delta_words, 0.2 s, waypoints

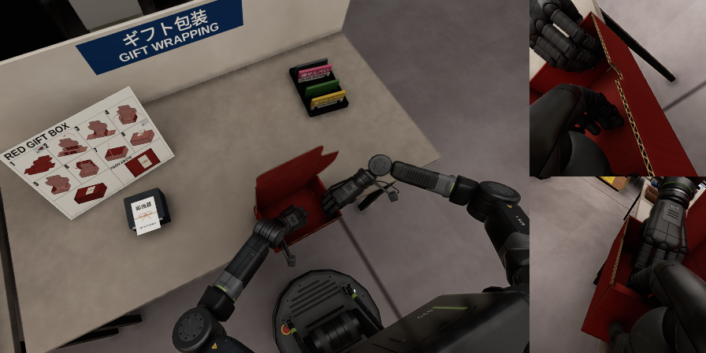R 253 1002 292, -19 95 -25, -86 -28 -42, 12, tips 13 42 117, 20 67 124, 5 69 124, -12 70 122, -28 72 109. L 102 1020 246, -7 99 13, -86 1 -51, 56, tips 14 -13 125, 21 -80 125, 4 -87 125, -13 -87 122, -28 -89 109. Base. Camera 1818, 1 92 39, 100 -1 0

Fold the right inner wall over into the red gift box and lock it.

R left 1 tipnear 1 close 11t505511497i500489497m500496499r500497499l500499500 L left 6 down 17 near 5 tipnear 1 tipleft 1 open 15t506509500i500489500m500500500r500500500l500500501 B500500500
